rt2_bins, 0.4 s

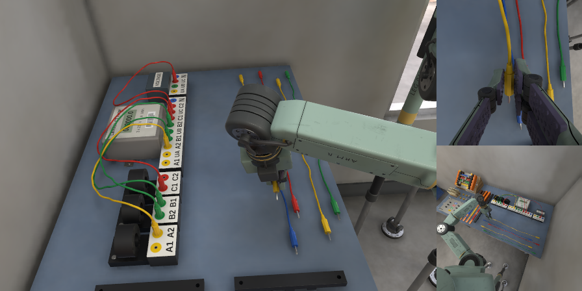R 657 -15 99, -33 -20 -92, -86 48 20, 12. Base. Camera 924 365 617, -26 -69 -68, -91 41 -6

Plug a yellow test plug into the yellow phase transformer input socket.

0 152 136 153 58 165 149 255 128 128 128
